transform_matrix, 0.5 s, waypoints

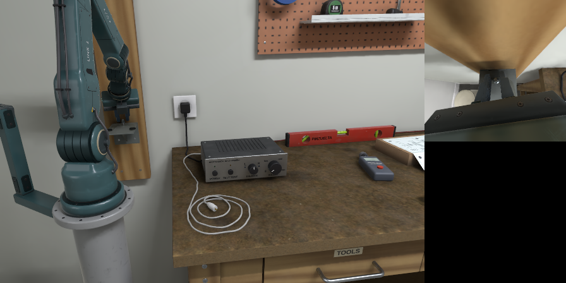R 332 221 1009, 44 47 -77, 74 -68 0, 19. Camera -396 -538 1271, 82 46 -34, 48 -88 -3
matrix: 0.519 0.735 0.436 0.332 0.564 -0.678 0.472 0.221 0.642 0.001 -0.766 1.009; gripper: 0.019

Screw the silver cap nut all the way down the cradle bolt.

matrix: 0.079 0.995 0.067 0.332 0.763 -0.104 0.638 0.220 0.641 0.001 -0.767 1.009
